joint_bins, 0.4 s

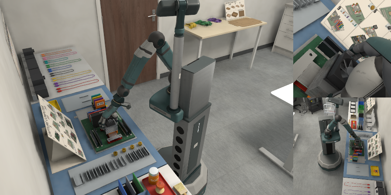R joints -74 23 124 -3 -1, 188 490 100, 0 -1 -100, 27 96 0, 74, tips 15 3 125, 24 92 125, 7 92 125. Torso joints 602. Base. Camera -748 1117 1064, 58 -59 -57, -72 -70 -1

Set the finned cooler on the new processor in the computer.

128 130 128 126 128 156 128 128 128 128 128 128 128 128 128 128 128 128 128
